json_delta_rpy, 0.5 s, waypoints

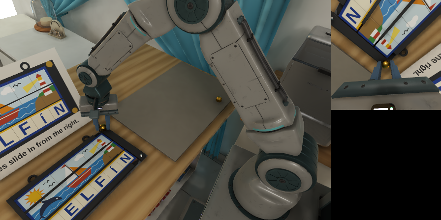R 579 25 34, 0 0 -100, 76 65 0, 24. Camera 189 395 626, 29 -66 -70, -87 -48 9

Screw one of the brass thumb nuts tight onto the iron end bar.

{"arm": {"position": {"x": 0.0, "y": -0.1, "z": 0.0}, "rotation": {"roll": 0.2, "pitch": -0.1, "yaw": -65.9}, "grip": 0.14}}
